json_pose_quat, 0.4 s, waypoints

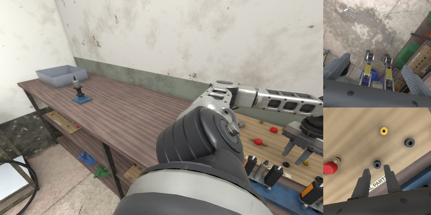R -309 -509 58, 0 0 -100, -66 75 0, 29. L 452 109 357, 0 0 -100, 0 -100 0, 110. Base. Head -74 32. Camera 64 -87 457, 23 -82 -52, -96 -27 0
{"right": {"position": [-0.309, -0.509, 0.058], "rotation": [0.002, -0.355, 0.935, 0.000], "gripper": 0.029}, "left": {"position": [0.452, 0.109, 0.357], "rotation": [0.001, 1.000, 0.001, 0.000], "gripper": 0.110}, "base": [0.000, 0.000, 0.000], "head": [-1.299, 0.550]}

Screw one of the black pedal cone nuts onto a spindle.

{"right": {"position": [-0.309, -0.509, 0.023], "rotation": [-0.001, -0.357, 0.934, -0.002]}, "head": [-1.297, 0.550]}
